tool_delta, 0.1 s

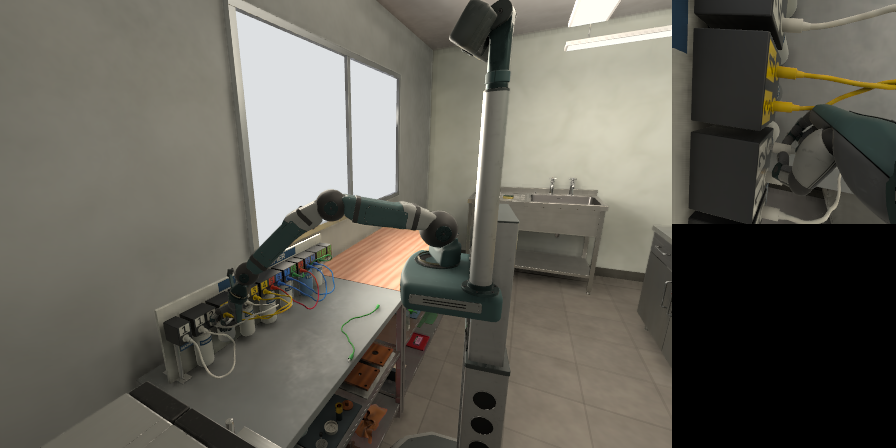R -442 595 962, -85 47 -24, 38 86 33, 0, tips 16 36 106, 18 58 107, 6 45 63. Base. Camera 768, -1 25 97, 100 4 0

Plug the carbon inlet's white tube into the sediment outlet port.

R505496504501501500499t505520487i504481488 B500500500
